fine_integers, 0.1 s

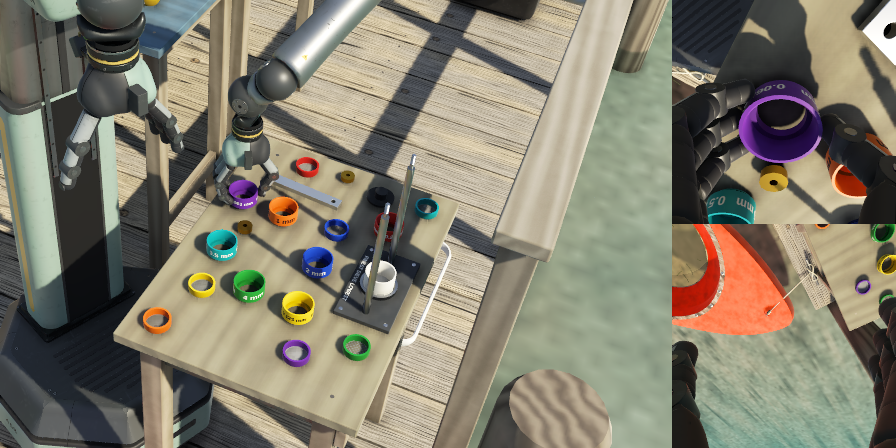R 497 -244 522, 0 0 -100, 0 100 0, 126, tips 0 -75 145, 23 74 147, 0 74 147, -23 74 147. L 249 197 34, 1 1 -100, 58 81 1, 53, tips 0 34 144, 23 -29 146, 0 -37 147, -23 -31 146. Base. Camera 1297 -751 1334, -46 55 -70, 69 72 11
49664,-24429,52238,-5,-31402,0,12610,0,-7531,14509,2303,7364,14674,0,7364,14673,-2303,7364,14673,24917,19701,3354,9555,29847,158,5323,0,3425,14443,2303,-2919,14596,0,-3668,14674,-2303,-3068,14593,0,0,0

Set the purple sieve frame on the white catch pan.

49678,-24438,52234,-4,-31413,0,12610,0,-7528,14510,2303,7360,14675,0,7360,14675,-2303,7360,14675,26326,19401,6097,9427,29898,153,3887,0,3225,14443,2303,-3041,14596,0,-2972,14574,-2303,-3168,14593,-9,-9,-3
